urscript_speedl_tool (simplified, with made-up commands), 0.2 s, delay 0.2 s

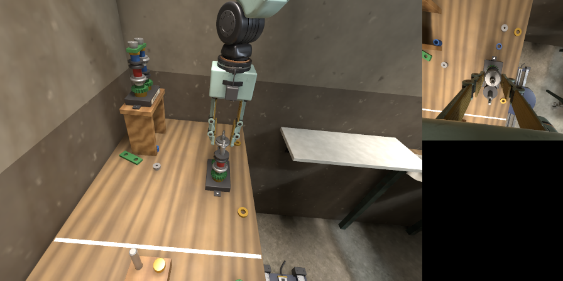R 73 395 520, 0 100 0, 100 0 -4, 52. Base. Camera 566, 5 62 78, 100 -8 0

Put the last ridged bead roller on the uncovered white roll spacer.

speedl(in_tool([0.001, 0.000, 0.005, 0.00, 0.00, 0.00]), a=5)
rq_move(160)
set_base([0.000, 0.000, 0.00])
